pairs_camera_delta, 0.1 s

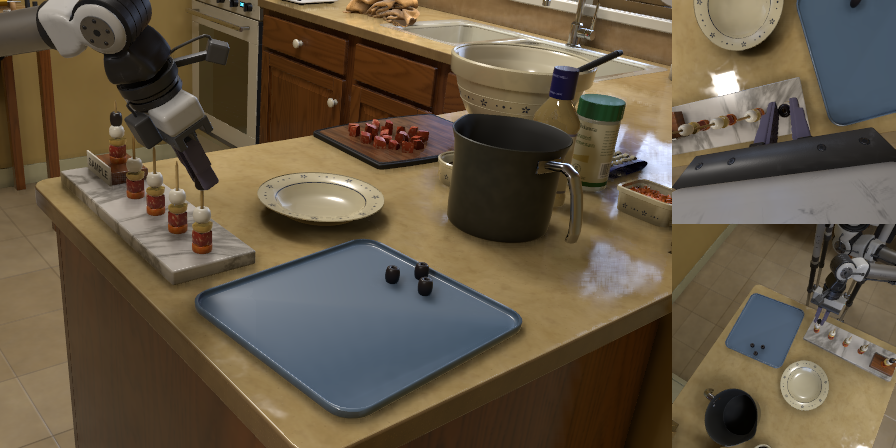R -165 -61 942, 31 71 63, 60 37 -71, 17. Camera 466, 7 -91 -41

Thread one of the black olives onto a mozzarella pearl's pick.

position x=-1 y=+20 z=+9 rotation rx=+0.0 ry=+0.0 rz=+0.0 grip=-3
